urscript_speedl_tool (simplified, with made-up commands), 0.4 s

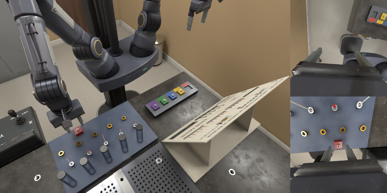R -285 596 344, 0 100 0, -82 0 -58, 44. L 263 425 848, 0 100 0, -74 0 -67, 110. Base. Camera 664, 0 77 64, 100 0 0

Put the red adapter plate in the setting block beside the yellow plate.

right: speedl(in_tool([0.001, -0.003, 0.016, 0.00, 0.00, 0.00]), a=5)
right: rq_move(153)
left: speedl(in_tool([0.000, -0.001, 0.000, 0.00, 0.00, 0.00]), a=5)
left: rq_move(0)
set_base([0.000, 0.000, 0.000])
